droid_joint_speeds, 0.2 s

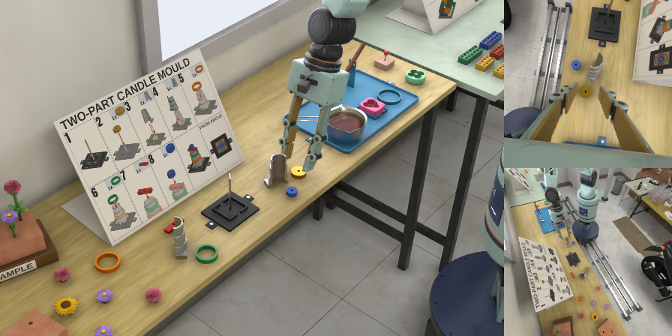R joints 1 29 128 52 19 -104, 668 72 55, 18 25 -95, 80 -60 0, 59. Torso joints 23. Camera 658 1598 1253, 6 -77 -63, -100 -9 0

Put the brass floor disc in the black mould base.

[-0.06, 0.10, 0.03, 0.33, -0.09, -0.29, 0.69, 0.000]
